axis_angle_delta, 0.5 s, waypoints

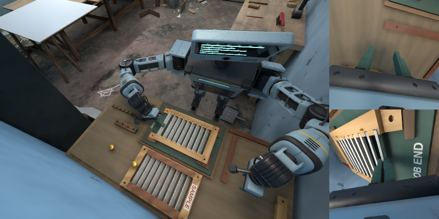R 476 -196 920, 3 64 -77, -4 -77 -64, 4. L 617 243 1007, 1 0 -100, -100 5 -1, 45. Base. Camera 811 25 1675, -48 -28 -83, -42 91 -6

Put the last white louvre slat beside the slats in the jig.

right position: 0.0 0.6 -0.7; gripper: 0.0
left position: 0.0 0.0 0.0; rotation: 0.61 -0.09 -0.79 0.2
base: 0.0 0.0 0.0
